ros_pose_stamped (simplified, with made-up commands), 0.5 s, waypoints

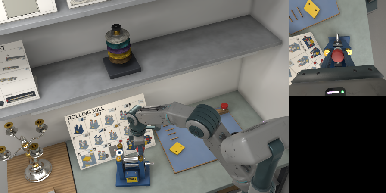R 493 332 199, 0 0 -100, -96 27 0, 38. Base. Camera -442 553 1417, 71 -20 -68, -33 -94 -6
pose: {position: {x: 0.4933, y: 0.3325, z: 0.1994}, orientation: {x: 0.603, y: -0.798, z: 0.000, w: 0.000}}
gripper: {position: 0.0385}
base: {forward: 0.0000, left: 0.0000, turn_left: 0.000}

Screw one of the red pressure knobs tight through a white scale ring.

pose: {position: {x: 0.4929, y: 0.3332, z: 0.1990}, orientation: {x: 0.648, y: -0.761, z: 0.000, w: 0.001}}
gripper: {position: 0.0535}
base: {forward: 0.0000, left: 0.0001, turn_left: 0.000}
